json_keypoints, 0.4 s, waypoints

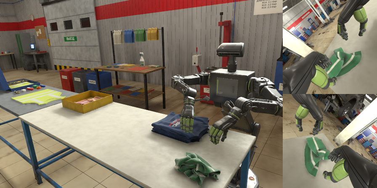R 651 36 164, 13 6 -99, 88 46 14, 42, tips 15 18 125, 21 76 125, 4 76 125, -12 76 122, -27 78 110. L 660 207 160, 11 -6 -99, -85 51 -13, 42, tips 15 -18 124, 21 -75 125, 4 -75 125, -13 -76 122, -27 -78 109. Base. Camera 1607 640 729, -66 -69 -29, -71 71 -6
{"right": {"points": [635.5, 28.6, 282.4, 623.8, 21.2, 159.2, 678.5, 50.1, 168.1], "thumb": [14.6, 18.2, 124.7], "index": [20.9, 75.7, 125.4], "middle": [4.2, 75.7, 125.2], "ring": [-12.2, 76.2, 122.0], "little": [-27.5, 77.6, 109.6]}, "left": {"points": [647.1, 214.8, 278.6, 633.8, 222.8, 155.6, 686.9, 191.1, 163.6], "thumb": [15.2, -17.9, 124.0], "index": [20.8, -75.4, 125.2], "middle": [4.0, -75.1, 124.9], "ring": [-12.7, -76.1, 121.5], "little": [-27.5, -77.9, 109.2]}, "base": [0.0, 0.0, 0.000]}

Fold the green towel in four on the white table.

{"right": {"points": [654.0, 33.2, 167.2, 636.9, 22.6, 44.8, 690.9, 53.3, 50.5], "thumb": [14.5, 18.3, 124.7], "index": [20.9, 75.6, 125.3], "middle": [4.2, 75.8, 125.2], "ring": [-12.2, 76.0, 122.0], "little": [-27.5, 77.4, 109.6]}, "left": {"points": [665.7, 204.7, 147.3, 646.2, 216.9, 25.5, 698.3, 183.2, 29.7], "thumb": [15.3, -17.9, 123.9], "index": [20.8, -75.5, 125.2], "middle": [3.9, -75.1, 124.9], "ring": [-12.7, -75.9, 121.5], "little": [-27.4, -77.7, 109.2]}, "base": [0.0, -0.1, 0.001]}
